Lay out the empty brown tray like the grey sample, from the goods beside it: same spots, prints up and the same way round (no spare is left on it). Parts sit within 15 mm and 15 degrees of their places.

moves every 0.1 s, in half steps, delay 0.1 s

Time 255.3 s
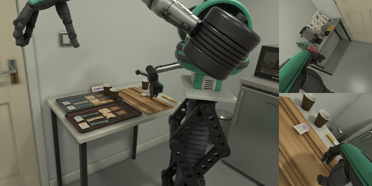C521 R533628575500600501550499587035t515522624i524572625m506572625r490540566l478539560e600557570 L446520383499600500599501513096t515512623i521394624m504394625r487393622l472396602e533511342

R613502592502534499500
R606504586501530497500e562458481
R595508580501524497500e549478472
R572514559502516499500e535500464
R547518537502510499500e520510470
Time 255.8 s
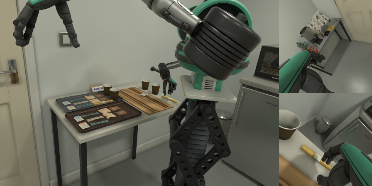C521 R562629599501600500573500569035t515522624i524572625m506572625r490540566l478539560e618546566 L446520383499600500599501513096t515512623i521394624m504394625r487393622l472396602e533511342

R522512517
hold
hold
R500500500
hold
R501504508
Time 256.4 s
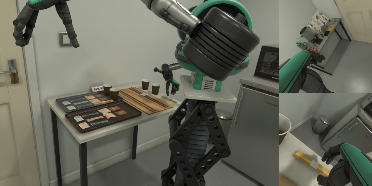C521 R566631603501600501575499566035t515522624i524572625m506572625r490540566l478539560e620547562 L446520383499600500599501513096t515512623i521394624m504394625r487393622l472396602e533511342

R501510523
R501524530
R501542523
R500550511
R500542504e482516503
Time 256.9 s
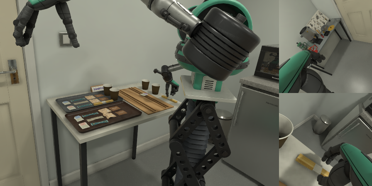C521 R566636607501600501575499566035t515522624i524572625m506572625r490540566l478539560e618549563 L446520383499600500599501513096t515512623i521394624m504394625r487393622l472396602e533511342

R500526500e489508505
hold
hold
R500502500
hold
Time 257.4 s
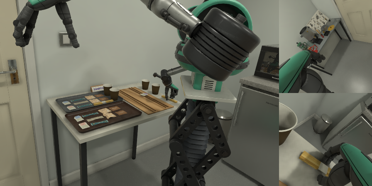C521 R566642608501600501575499566035t515522624i523572625m506572625r490540566l478539560e616552563 L446520382499600500599501513096t515512623i521394624m504394625r487393622l472396602e533511342

Rt500502500i500498500m500497500
Rt500508500i500492500m500492500
Rt500511500i500489500m500488500
Rt500511500i500489500m500490500
Rt500504500i500495500m500495500
Rt500501499i500500499m500499499
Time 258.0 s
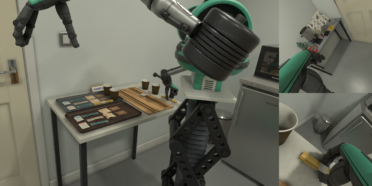C521 R566641608500600501575499566020t515528624i524563625m506563626r490540566l478539560e616552563 L446520382499600500599501513096t515512623i521394624m504394625r487393622l472396602e533511342

Rt500504498i500499499m500498498r500501498l501500498
R502502499m500499499r500500497
R502498499t500506499i500498500m500497499l501500497
R502496499r500500497
R500492500
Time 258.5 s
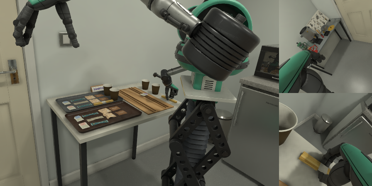C521 R566642608501600501575499566019t515529624i524562625m507562625r490540564l479539558e616552563 L446520383499600500599501513096t515512623i521394624m504394625r487393622l472396602e533511342

R500486500t501505499i499497499r500501498l500501498
R500480500
R500474500
R500470500
R501468502
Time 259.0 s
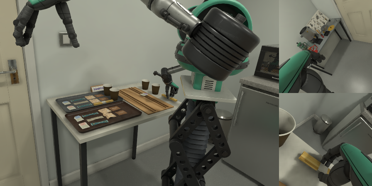C521 R566638608501600501575499566018t515529624i524562625m507561625r490541561l479540555e617550563 L446520383499600500599501513096t515512623i521394624m504394625r487393622l472396602e533511342

R500468500
R500478500
hold
hold
hold
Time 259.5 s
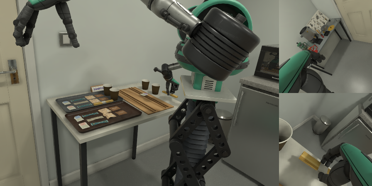C521 R567632608501600501575499566018t515529624i524562625m507561625r490541561l479540555e619548563 L446520383499600500599501513096t515512623i521394624m504394625r487393622l472396602e533511342

R487492488500498500500
R472486473500492500500e495496509
R448484448500482500500e488500513
R429490427500472500500e479506517
R411494409500462500500e465516521
R404496401500456500500e454520525
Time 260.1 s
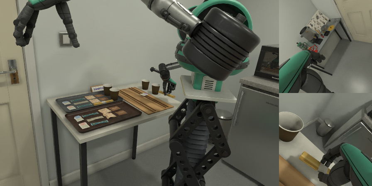C521 R559630601501600501569499572018t515529624i524562625m507561625r490541561l479540555e617548565 L446520383499600500599501513096t515512623i521394624m504394625r487393622l472396602e533511342

R401498400498450501500e446524526
R404500401498446501500e442528521
R404500403498444501500e439532514
R404498403498442501500e436534507
R407500404498440501500e437538500
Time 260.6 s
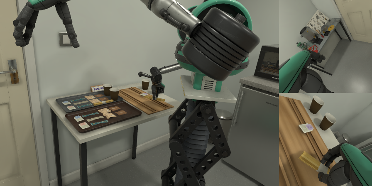C521 R536629576501600501534498594018t515529624i524562625m507561625r490541561l479540555e603555570 L446520383499600500599501513096t515512623i521394624m504394625r487393622l472396602e533511342

R406500402499440503500e438540491
R406500402499442503500e437544482
R404498403498442501500e433542478
R404502401498444501500e430542470
R400504398498446501500e427540463
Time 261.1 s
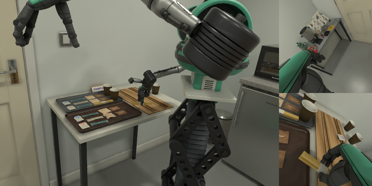C521 R510629549500600502479498598018t515529624i524562625m507561625r490541561l479540555e586566567 L446520383499600500599501513096t515512623i521394624m504394625r487393622l472396602e533511342

R400510398498450501500e425538455
R402518402498456501500e426534450
R419532416499464503500e437528452
R440544438499474503500
R469546467498486501500
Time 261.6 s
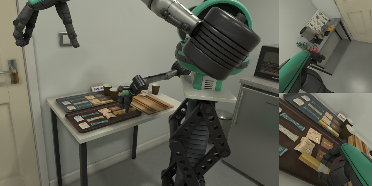C521 R488632527500600502445499583018t515529624i524562625m507561625r490541561l479540555e568575556 L446520383499600500599501513096t515512623i521394624m504394625r487393622l472396602e533511342

R488538487t499505499r500501499
R500524500
hold
hold
hold
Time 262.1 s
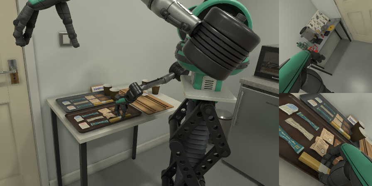C521 R482641521500600501437499578018t514528624i523562625m507561625r490542561l479540555e565576552 L446520383499600500599501513096t515512623i521394624m504394625r487393622l472396602e533511342

hold
hold
Rt500503500i500499500m500499500
R500498500t500501500i500499500
Rt500499500i500501500m500501500
Rt500499500i500502500m500502500
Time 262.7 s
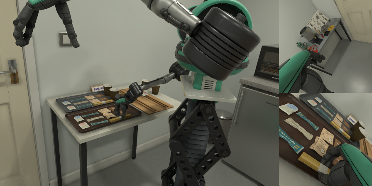C521 R482641521500600501438499578019t514528625i524562625m507562626r490542561l479540555e565576552 L446520383499600500599501513096t515512623i521394624m504394625r487393622l472396602e533511342

Rt500498500i500503500m500502500
Rt500498500m500502500
Rt500499500i500502500m500503500r500500502l500500501
R500500500t501500500i500502500l500500502
hold
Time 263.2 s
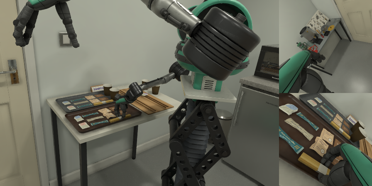C521 R482640521500600501438499578025t514526625i524565625m507566626r490541561l478540555e565576552 L446520383499600500599501513096t515512623i521394624m504394625r487393622l472396602e533511342

Rr500499501
Rl500499501
hold
R500498500
R500494500
R500488500
R501478502r500500501
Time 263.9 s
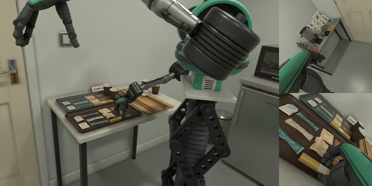C521 R482640521500600501438499578026t515526625i524567625m507566626r490541563l478539558e565576552 L446520383499600500599501513096t515512623i521394624m504394625r487393622l472396602e533511342

R500464500r500500502l501500501
R500448500
R500448500r500500502l501500501
R500470500l500500501
hold
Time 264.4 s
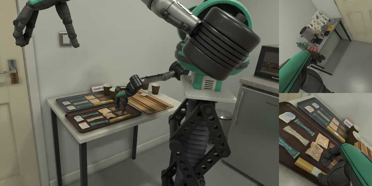C521 R482630521499600501438499578026t515526625i524567625m507566626r490540565l479539559e565576554 L446520383499600500599501513096t515512623i521394624m504394625r487393622l472396602e533511342

hold
hold
R504482505500502500500t500497500i500504500m500504500e498494512
R510464515500504500500t500491500i500509500m500510500
R524450542500510500500t500486500i500514500m500515500
R542448571500516500500t500483500i500517500m500517500
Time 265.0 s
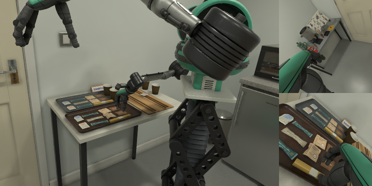C521 R483626522499600501439499579033t515523625i524571625m507571626r490540566l478539559e565575556 L446520382499600500599501513096t515512623i521394624m504394625r487393622l472396602e533511342

R557456598500522500500t500482500i500518500m500517500
R567468611499526498500t500482500i500518500m500517500
R570480618499528498500t500486500i500513500m500514500e567436570
R571486622500532500500e566426568
R571494622502534499500e563420559
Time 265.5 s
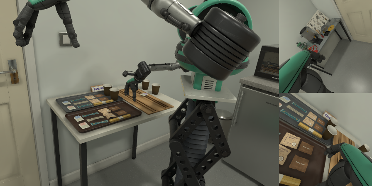C521 R497616545499600500454499589087t515496625i524598626m507597626r490540566l478539559e579564570 L446520383499600500599501513096t515512623i521394624m504394625r487393622l472396602e533511342

R571498622501536497500
R571498622501536497500
R571500622502536499500
R571500622502538499500
R571500622502538499500
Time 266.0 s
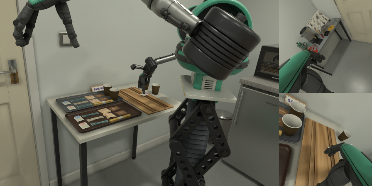C521 R512615573500600500480499598092t515494625i524600626m507601626r490540566l478539559e595544582 L446520383499600500599501513096t515512623i521394624m504394625r487393622l472396602e533511342

R571500622502536499500e569494468
R572500624502532499500e569530442
R572500624502530499500e558550431
R573502621502528499500e538550439
R567504613502524499500e519526466
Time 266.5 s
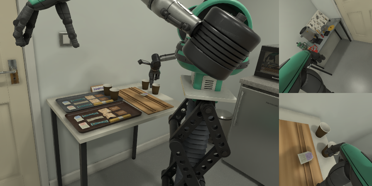C521 R530615604500600500509500600092t515494625i524600626m507601626r490540566l478539559e611544573 L446520383499600500599501513096t515512623i521394624m504394625r487393622l472396602e533511342

R560504601502520499500e508506488
R547502578502514499500
R533502554500510500500
R517500526
R506500509
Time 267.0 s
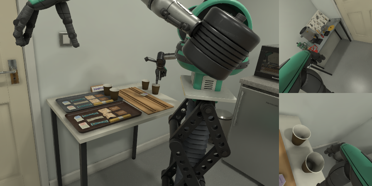C521 R545615629500600501527499596092t515494625i524600626m507601626r490540566l478539559e614547569 L446520383499600500599501513096t515512623i521394624m504394625r487393622l472396602e533511342

hold
hold
hold
R491502510
R483508522502500499500
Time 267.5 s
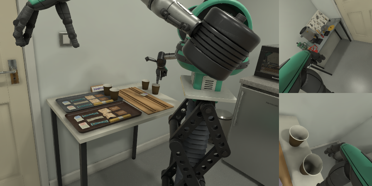C521 R546615631500600501528499596092t515494625i524600626m507601626r490540566l478539559e614547569 L446520383499600500599501513096t515512623i521394624m504394625r487393622l472396602e533511342

R480530525
R484554519
R491560510e476512510
R498550505
R500536500
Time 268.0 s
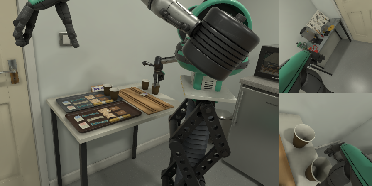C521 R542625635501600501528499596092t515494625i524600626m507601626r490540566l478539559e607550572 L446520383499600500599501513096t515512623i521394624m504394625r487393622l472396602e533511342

R501526497
R501516497
R500506500
hold
hold
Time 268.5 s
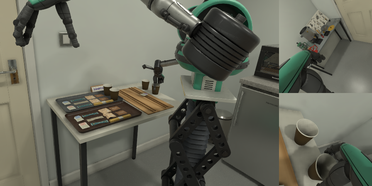C521 R542630635500600501528499596092t515494625i524600626m507601626r490540566l478539559e606551572 L446520383499600500599501513096t515512623i521394624m504394625r487393622l472396602e533511342

hold
Rt500501500i500498500m499499500
Rt500507500i500493500m499493500
Rt500510500i500489500m500489500
Rt500510499i500490499m500489499
Rt500509499i500490499m500489499
Rt500510500i500489500m500488500
Rt500505500i500494500m500495500
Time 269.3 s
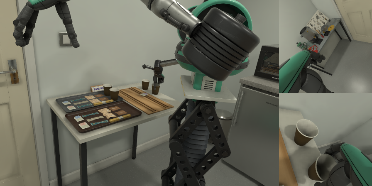C521 R542630635500600501528498596066t515506624i524586625m506588625r490540566l478539559e606551572 L446520383499600500599501513096t515512623i521394624m504394625r487393622l472396602e533511342

Rt500504500i500495500m500495500
Rt500502500i500499500m500500499
Rr500500498l501500499
Rl501500498
R500498500t500503500i500498500m500498500r500500497
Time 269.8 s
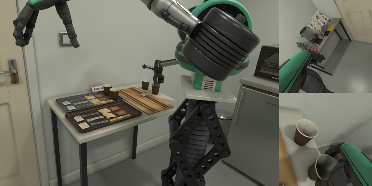C521 R542630635500600501528498596057t515510624i524581625m506581625r490540566l478539559e606551572 L446520383499600500599501513096t515512623i521394624m504394625r487393622l472396602e533511342

R500496500l500500498
R500490500
R500486500
R500478500t501503500
R500472500
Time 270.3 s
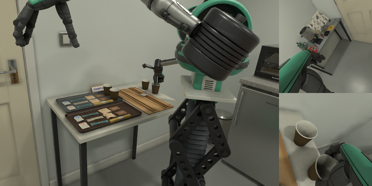C521 R542629636500600502528498596056t515510624i524581625m506581625r490540563l479539556e606551572 L446520383499600500599501513096t515512623i521394624m504394625r487393622l472396602e533511342

R500468500
R500468500
R500468500
R500472500e506486504
R502484499
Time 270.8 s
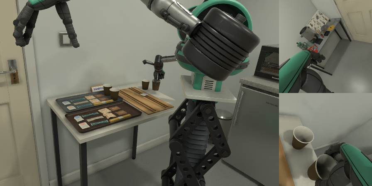C521 R542622635500600502528498596055t515511624i524581625m506581625r490540563l479539556e608549572 L446520383499600500599501513096t515512623i521394624m504394625r487393622l472396602e533511342

hold
R500500500
hold
hold
R491498484500498500500
R484496466500494500500
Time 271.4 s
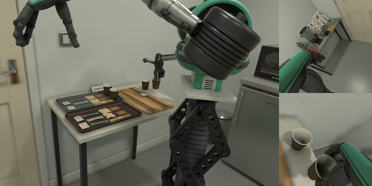C521 R543619635500600501528499596055t515511624i524581625m506581625r490540563l479539556e609548572 L446520383499600500599501513096t515512623i521394624m504394625r487393622l472396602e533511342

R470496437500490500500
R458496413500486500500e504504494
R449498391500482500500t499503500i499498500m500498500e501504497
R446500382500476500500e496504500
R441500377497472499500e488508503
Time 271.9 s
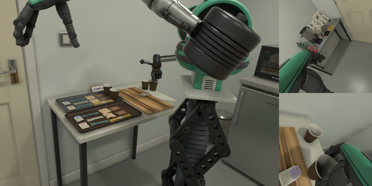C521 R534618618500600502519498598055t515511624i524580625m506580625r490540563l479539556e610548571 L446520383499600500599501513096t515512623i521394624m504394625r487393622l472396602e533511342

R439500376497470499500i500498500e481512506
R441500375498470501500e473514509
R441500377498468501500e467518509
R441498377498468501500e457524507
R441500377498468501500e450536499
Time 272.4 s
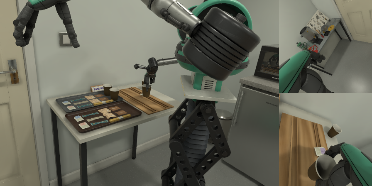C521 R520619587500600502493498600054t515511624i523580626m506580625r490540563l479539556e604552572 L446520383499600500599501513096t515512623i521394624m504394625r487393622l472396602e533511342

R441502377498470501500e445546488
R441506377498472501500e440554475
R440510378498474501500
R444518383498476501500
R455532406498482501500
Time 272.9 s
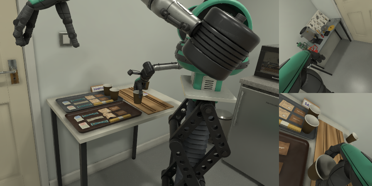C521 R505620556500600502469498595053t515512624i523580626m506580625r490540563l479539556e590564568 L446520383499600500599501513096t515512623i521394624m504394625r487393622l472396602e533511342

R469542435498488501500
R485544467
R495536489
R500520500
hold
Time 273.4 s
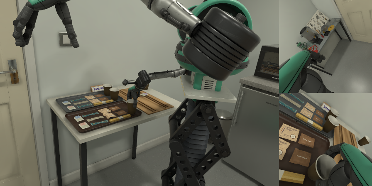C521 R498628541500600501460499592053t515512624i523580626m506580625r490540563l479539556e583572559 L446520382499600500599501513096t515512623i521394624m504394625r487393622l472396602e533511342

hold
hold
R501500502t501503500i500498500
hold
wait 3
Rt500502500i500499500
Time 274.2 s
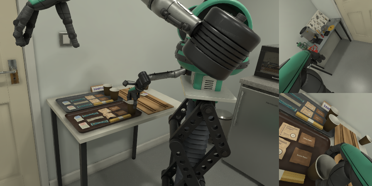C521 R498630542500600501460499592054t515511625i524580626m506580625r490540563l479539556e583572559 L446520383499600500599501513096t515512623i521394624m504394625r487393622l472396602e533511342

Rt500501500
Rt500499500i500501500m500501500
Rt500498500i500502500m500502500
Rt500497500i500503500m500503500
Rt500497500i500503500m500503500
Rt500494500i500508500m500507500r500500501l500500501
Rt500489500i500512500m500512500r500500502l500500502
Ri500511500m500511500
Rr500500502l500500502
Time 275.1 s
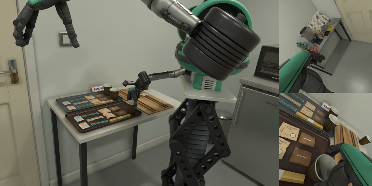C521 R498630542500600501460499592070t515504625i524589626m506588625r490540564l479539557e583572559 L446520383499600500599501513096t515512623i521394624m504394625r487393622l472396602e533511342

hold
Rr500500501
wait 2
R500498500
R500494500
R500486500
R500472500e496494512
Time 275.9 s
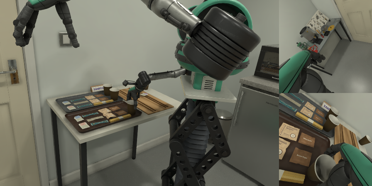C521 R498629542500600501460499592082t515498624i524595626m506595625r490540566l478539559e583572559 L446520383499600500599501513096t515512623i521394624m504394625r487393622l472396602e533511342

R502456506
R506440521
R513436549500502500500
R523456588500504500500
R533482618500508500500
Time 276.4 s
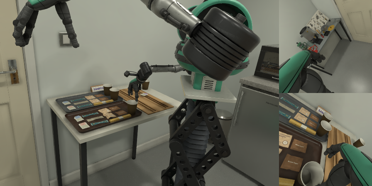C521 R500617548499600501461499592082t515498624i524595626m506595625r490540566l478539559e585568564 L446520382499600500599501513096t515512623i521394624m504394625r487393622l472396602e533511342

R537496634500510500500e554424558
R538498636502510499500
R537500634502510499500
R536500632502512499500
R535500635502514499500
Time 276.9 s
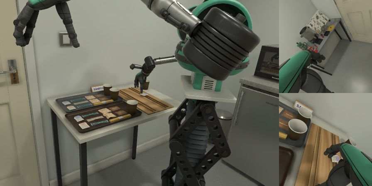C521 R509616581500600501468499595082t515498624i524595626m506595625r490540566l478539559e598551576 L446520383499600500599501513096t515512623i521394624m504394625r487393622l472396602e533511342

R535498635502514499500e529470503
R535500635500514500500e521474504
R535498635500512500500e514480503
R536500636502512499500e506488504
R537500634503512501500e497490508
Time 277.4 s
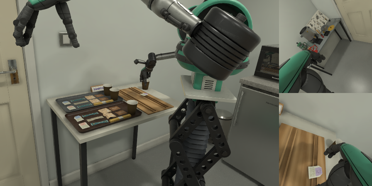C521 R517615615500600500479500598082t515498624i524595626m506595625r490540566l478539559e604544578 L446520383499600500599501513096t515512623i521394624m504394625r487393622l472396602e533511342

R537500634503512501500e488488513
R536500630502510499500e479488517
R533498623502508499500e472490520
R528500607502506499500e472490520
R522500582e474490517
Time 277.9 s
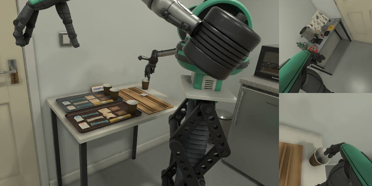C521 R525615645500600500486500599082t515498624i524595626m506595625r490540566l478539559e601541581 L446520383499600500599501513096t515512623i521394624m504394625r487393622l472396602e533511342

R513498553502502499500
R506498526
hold
hold
hold
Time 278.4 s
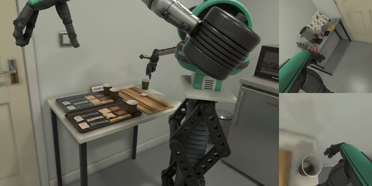C521 R529615657500600501488499599082t515498624i524595626m506595625r490540566l478539559e597539584 L446520383499600500599501513096t515512623i521394624m504394625r487393622l472396602e533511342

R486502503t500499500i500502500m500502500
R474510511t500495500i500505500m500506500
R470530512m500505500
R476552510500502500500t500497500
R485558506
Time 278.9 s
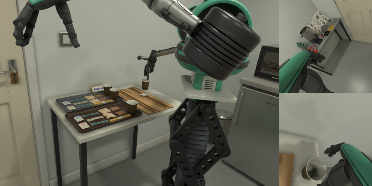C521 R524619659501600501488499599092t515493624i524600626m506600625r490540566l478539559e592540585 L446520383499600500599501513096t515512623i521394624m504394625r487393622l472396602e533511342

R494550502
R500538500
R502528499
R500516500
hold
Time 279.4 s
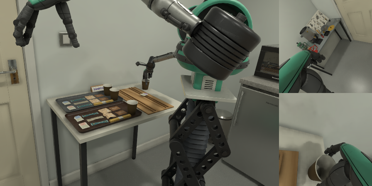C521 R523630660500600501489499599092t515493625i524600626m506600625r490540566l478539559e585546584 L446520383499600500599501513096t515512623i521394624m504394625r487393622l472396602e533511342

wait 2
Rt500502500i500498500m500497500
Rt500507500i500492500m500491500
Rt500511500i500489500m500487501
Rt500510499i500490499m500488500
Rt500510500i500490500m500488500
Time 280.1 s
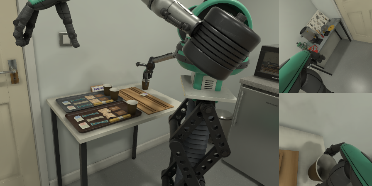C521 R523630660500600501489499599077t515500625i524592626m506592625r490540566l478539559e584547583 L446520383499600500599501513096t515512623i521394624m504394625r487393622l472396602e533511342

Rt500511500i500489500m500495500
Rt500505500i500495500m500495500
Rt500498500i500496500m500499500
Rt501500500i500500499m500497500r500500499
Rt500501500i500501500m500499500r500500498l501500498
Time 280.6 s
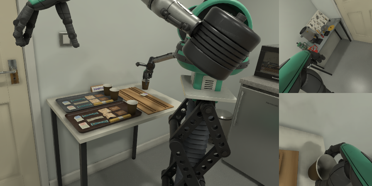C521 R523630660500600501489499599057t515510625i524581626m506582626r490540566l478539559e584547583 L446520383499600500599501513096t515512623i521394624m504394625r487393622l472396602e533511342

Rt500504500i500501500m500498500
R500498500i500499500r500500498
R500496500i500498500l500500499
R500490500i500498500m500497499e505486507
R500486500e509484505
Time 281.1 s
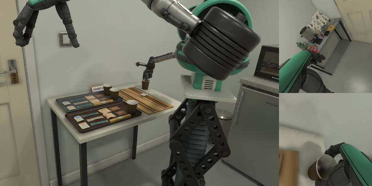C521 R523630660500600501489499599057t515510625i524581625m506581626r490540563l479539557e585547583 L446520383499600500599501513096t515512623i521394624m504394625r487393622l472396602e533511342

R502478499t500503500
R502474499
R500468500
R500466500
R500468500
